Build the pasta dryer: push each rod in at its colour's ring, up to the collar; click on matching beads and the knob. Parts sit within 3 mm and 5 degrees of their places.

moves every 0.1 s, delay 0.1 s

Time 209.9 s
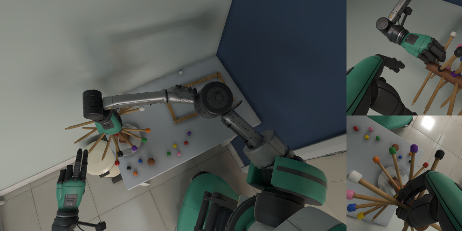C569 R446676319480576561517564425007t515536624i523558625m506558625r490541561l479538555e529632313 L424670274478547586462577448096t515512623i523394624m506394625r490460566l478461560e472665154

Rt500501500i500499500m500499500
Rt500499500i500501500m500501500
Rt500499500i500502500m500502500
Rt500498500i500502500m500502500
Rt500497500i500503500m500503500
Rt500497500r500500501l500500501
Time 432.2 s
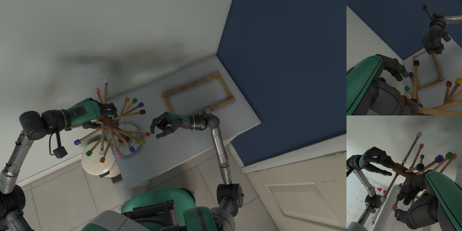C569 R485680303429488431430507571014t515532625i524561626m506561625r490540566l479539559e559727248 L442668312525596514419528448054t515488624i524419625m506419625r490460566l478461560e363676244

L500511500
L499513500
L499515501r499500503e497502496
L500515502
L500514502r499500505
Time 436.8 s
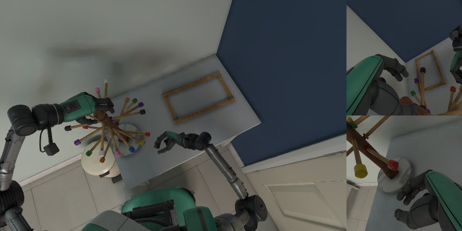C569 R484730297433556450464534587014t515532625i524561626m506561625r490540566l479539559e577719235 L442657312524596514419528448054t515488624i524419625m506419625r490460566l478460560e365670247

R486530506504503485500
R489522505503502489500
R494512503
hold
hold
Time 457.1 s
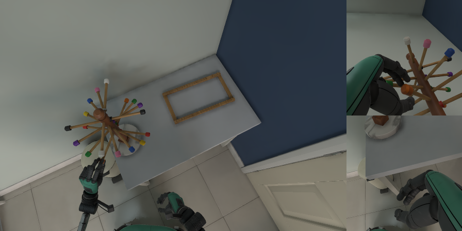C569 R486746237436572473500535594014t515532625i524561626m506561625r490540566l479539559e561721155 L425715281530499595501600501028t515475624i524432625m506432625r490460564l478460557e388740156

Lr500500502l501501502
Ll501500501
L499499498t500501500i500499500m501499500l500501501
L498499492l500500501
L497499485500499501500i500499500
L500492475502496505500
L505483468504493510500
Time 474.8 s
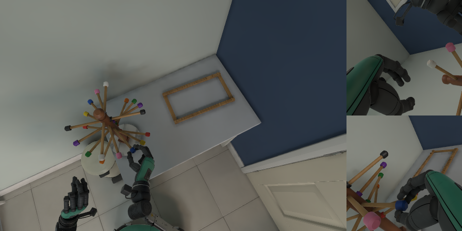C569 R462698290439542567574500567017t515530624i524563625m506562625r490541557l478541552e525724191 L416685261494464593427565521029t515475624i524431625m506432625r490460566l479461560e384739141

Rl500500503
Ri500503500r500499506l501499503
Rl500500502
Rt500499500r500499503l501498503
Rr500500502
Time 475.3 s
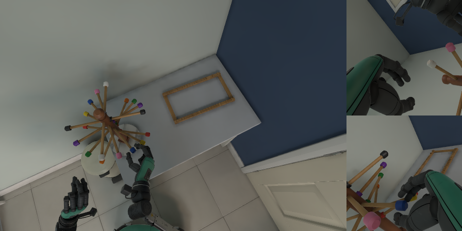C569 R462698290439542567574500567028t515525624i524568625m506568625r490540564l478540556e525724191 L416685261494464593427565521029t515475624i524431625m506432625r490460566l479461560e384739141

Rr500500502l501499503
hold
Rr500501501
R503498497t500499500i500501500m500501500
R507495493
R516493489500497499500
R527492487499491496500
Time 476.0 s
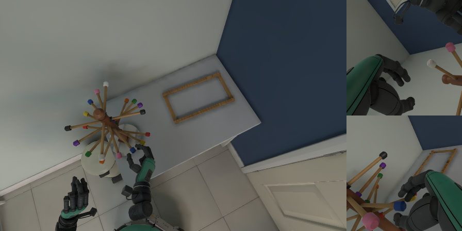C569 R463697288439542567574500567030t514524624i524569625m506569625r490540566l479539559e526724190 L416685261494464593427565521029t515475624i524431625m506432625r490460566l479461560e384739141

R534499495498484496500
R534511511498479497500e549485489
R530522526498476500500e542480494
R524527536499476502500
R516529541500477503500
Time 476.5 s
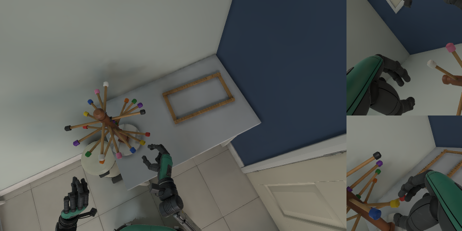C569 R477701289425548545551500586030t514524624i524569625m506569625r490540566l479539559e546719185 L416685261494464593427565521029t515475624i524431625m506432625r490460566l479461560e384739141

R509529543500479503500
R503526540501482503500
R494522533501486502500
R486518523501491501500
R483512512501496500500
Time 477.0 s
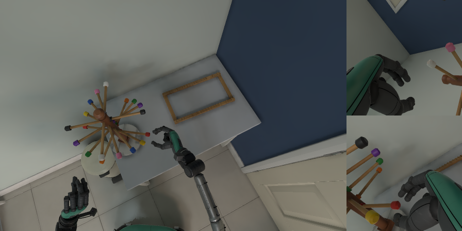C569 R480714308411543514517501599030t514524624i524569625m506569625r490540566l479539559e544709196 L416685261494464593427565521029t515475624i524431625m506432625r490460566l479461560e384739141

R485508504
R488506501500500500500
R491505501
hold
hold
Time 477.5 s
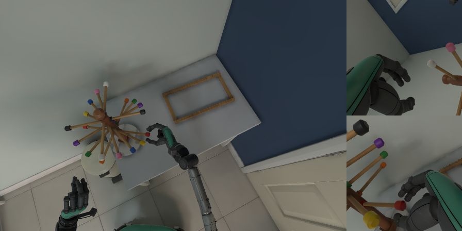C569 R473719311410542511512501599030t514524624i524569625m506569625r490540566l479539559e537709200 L416685261494464593427565521029t515475624i524431625m506432625r490460566l479461560e384739141

hold
R500499499
hold
Rt501504500i500495500m500495500
R500500500
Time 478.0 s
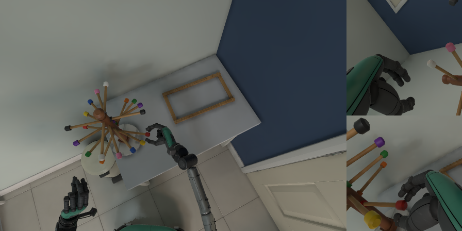C569 R473719311410542511513501599030t514524624i524569625m506569625r490540566l479539559e537709200 L416685261494464593427565521029t515475624i524431625m506432625r490460566l479461560e384739141

Rt500504500i500495500m500495500
Rt500503500i500496500m500496500
Rt500503500
Rt500501500
Rt501511497i499494498m500494497r500500498l500501499
Rt502520493i498489496m500490495r500500497l500500497
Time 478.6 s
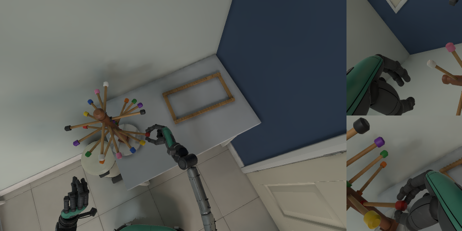C569 R473719311410542511513501599017t515530624i524562625m506562625r490540566l479539559e537709200 L416685261494464593427565521029t515475624i524431625m506432625r490460566l479461560e384739141

Rt502520493i498489496m500490496l501500497
Rt502518494i498490497m500492497r500500497l501501497
Rt501516495r500500497l501501498
Rt501515495i499492497m500494497l500500498
Rt501512496i499494498m500495498r499500497l500500498
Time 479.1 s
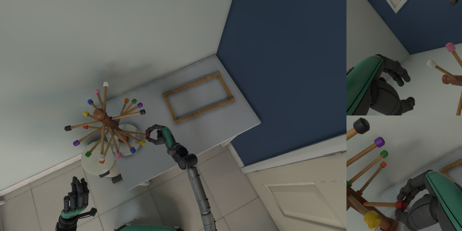C569 R473719311410542511513501599013t515532623i523561625m506559624r491540561l479540555e537709200 L416685261494464593427565521029t515475624i524431625m506432625r490460566l479461560e384739141

R499499502t501509498i499495499m500496499l500500498
Rt500508498i499496499m499497499r500501497l500501498
Rt500507499
R500500500t500505499i500497499m500498499l500501499
Rt500503499i500498499m500499499r499501499
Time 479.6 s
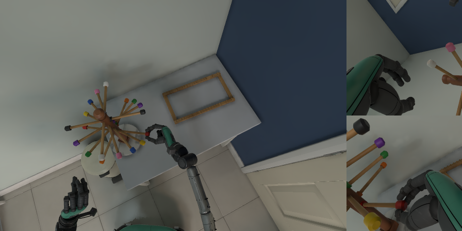C569 R473718312410542511512501599014t515532624i524561625m506560625r490541558l479540552e536708201 L416685261494464593427565521029t515475624i524431625m506432625r490460566l479461560e384739141

Rt500502499r499501500l500500501
Rt500501500i499499500m500499500r500500502l500500502
Rt501504499i499498500r500500503
Rt501508498i499496499m500497499r500500501
Rt501505499i500497499m500498499
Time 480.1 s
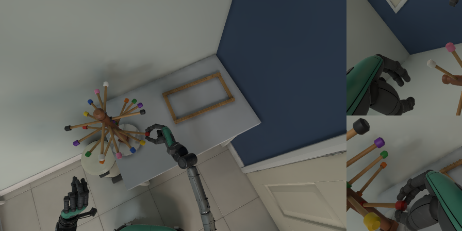C569 R473719312410542511512501599015t515531624i524561625m506561625r490541559l478541553e536708201 L416685261494464593427565521029t515475624i524431625m506432625r490460566l479461560e384739141

Rt500499500i500500499m500500499r500500499l500500499
Rt500498500i500501500m500501500r500500499
Rt500498500i500502500m500502500
Rt500497500i500503500m500503500
Rt500497500i500503500m500503500
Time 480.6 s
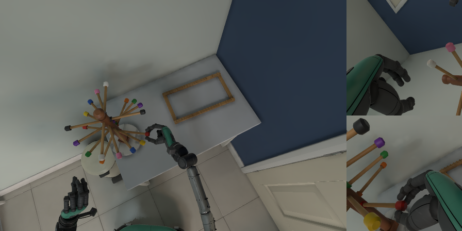C569 R473719312410542511512501599017t515529624i524562625m506562625r490541558l478541553e536708201 L416685261494464593427565521029t515475624i524431625m506432625r490460566l479461560e384739141

Rt500496500i500505500m500506500r500500502l500500502
Rr500500504l500500503
Ri500503500l501498505
Rr500500503l501499504
Rr500500502l500500502
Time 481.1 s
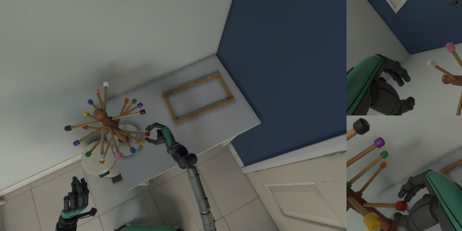C569 R473719312410542511512501599028t515525624i524568625m506568625r490541562l478540556e536708201 L416685261494464593427565521029t515475624i524431625m506432625r490460566l479461560e384739141

Rr500500502l500500502
Rr500500502
hold
Rr500499501
R503498500t500494500i500506500m500506500r500499501 L501503493501500500500t500506500i500495500m500494500
R509496499t500488500i500512500m500512500 L501509478502500499500t500511500i500489500m500489500e501496477
R517491497t500484500i500516500m500516500 L502513468t500516500i500485500m500484500e498492465
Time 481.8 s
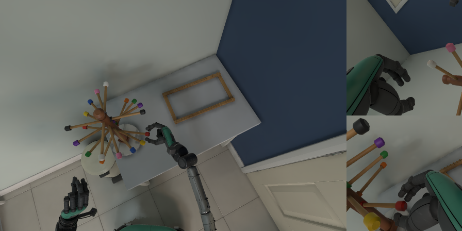C569 R473718312410542511512501599031t515524624i524570625m506570625r490541566l478539559e536708201 L416685260494463593427565521031t515476624i524430625m506430625r490460566l479461560e384738140

R527487496t500485500i500515500m500515500 L502512468500500500500t500516500i500485500m500485500e498489464
R534483495i500509500 L502507476499500501500e500490473
R540481495 L501503488e501495486
R543481495
R544479495
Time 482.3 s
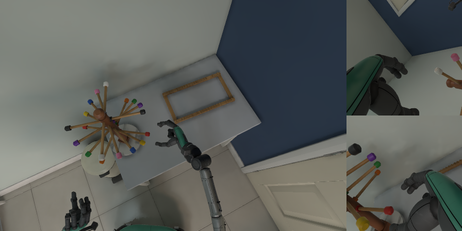C569 R488711310410542511513501599069t515505624i524589625m506589625r490540566l478539559e544706198 L417690247494463593427565521069t515495624i524411625m506411625r490460566l479461560e384734126

R542480495
R537482495
R528487496
R514493498
hold
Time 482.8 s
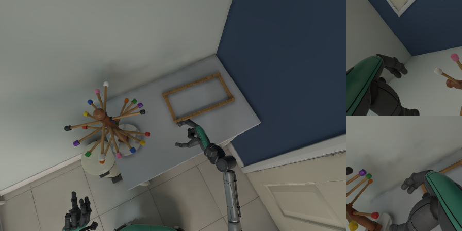C569 R508702307410542511512501599070t515505624i524589625m506589625r490540566l478539559e552703195 L417690247494463593427565521070t515496624i524411625m506411625r490460566l479461560e384734126

hold
hold
hold
L493490519492502493500t500494500i500505500m500505500
L486480539483505487500t500488500i500511500m500511500
L484476547479506484500t500487500i500512500m500512500
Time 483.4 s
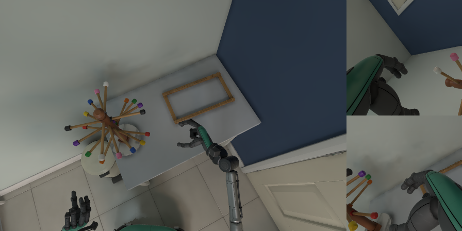C569 R509701307410542511512501599070t515505624i524589625m506589625r490540566l478539559e553702195 L416689250494468594429568519068t515495624i524412625m506412625r490460566l479461560e383735128

L485477546478505484500t500488500i500512500m500512500
L487476543478504484500t500490500i500505500m500509500
L488476541478504485500t500498500i500505500m500504500
L489477539478504485500t500498500i500504500m500503500
L490478538477503486500t501498500i499503500
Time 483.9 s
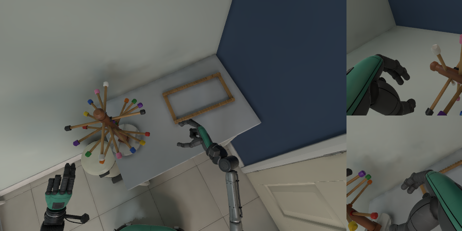C569 R509702307410542511512501599070t515505624i524589625m506589625r490540566l478539559e553702195 L409679274500507600453588494035t515478624i524427625m506429625r490460566l479461560e370734155

L492480536476502486500t502485497i499507498m500507498r500500498l500500498
L492480533477502486500t500498500i500501500m500501500r499500500l500501500
L493481531477501486500i500499501m500499501r500500501
L492482529476500486500r500500501l500500501
L493484527476499487500i500499500
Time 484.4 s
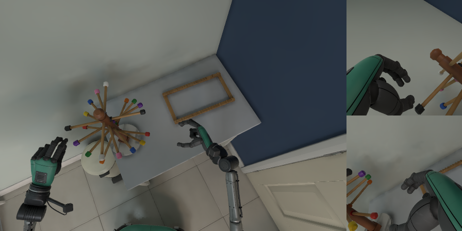C569 R509702307410542511512501599070t515505624i524589625m506589625r490540566l478539559e553702195 L405670292511545588474587459027t515473624i524432625m506432625r490460566l479461559e360721182

L493485524476499487500
L494488522476498487500
L494490519476497487500
L494493517477496487500
L493496514477496488500
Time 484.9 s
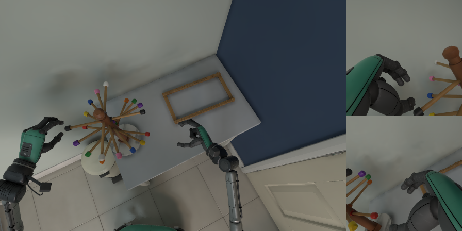C569 R509702307410542511512501599070t515505624i524589625m506589625r490540566l478539559e553702195 L403665304524575561494564424030t515476624i523431625m506431625r490460566l479461560e364706203

L493501511477495488500
L493504509477494488500
L492509506477493489500
L492514503477493490500
L493521501479493490500
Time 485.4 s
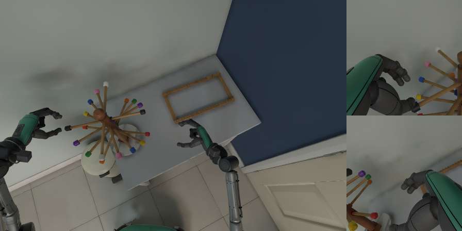C569 R509702307410542511512501599070t515505624i524589625m506589625r490540566l478539559e553702195 L400667308538588529512526404030t515476624i523431625m506431625r490460566l479461560e370693214

L495525501483493492500
L501523501490496495500
L506518501
L507514501
L506512501
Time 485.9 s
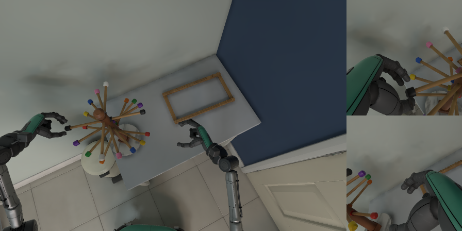C569 R509702307410542511512501599070t515505624i524589625m506589625r490540566l478539559e553702195 L400678308547588510522499402030t515476624i523431625m506431625r490460566l479461560e373692216

hold
L501502500
hold
hold
Lt500495500i500505500m500505500
hold
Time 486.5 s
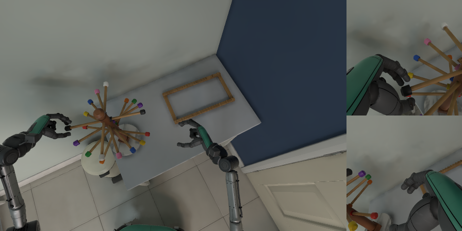C569 R509702307410542511512501599070t515505624i524589625m506589625r490540566l478539559e553702195 L401681309547588510522500402030t515476624i523431625m506431625r490460566l479461560e373694215

Lt500495500i500505500m500505500
Lt500499500i500501500m500501500
Lt501489497i499505498m500505498r500500499l500500499
Lt500499500i500502500m500502500r500499500l501500500
Lt500494498i500503499m500504498r500500499
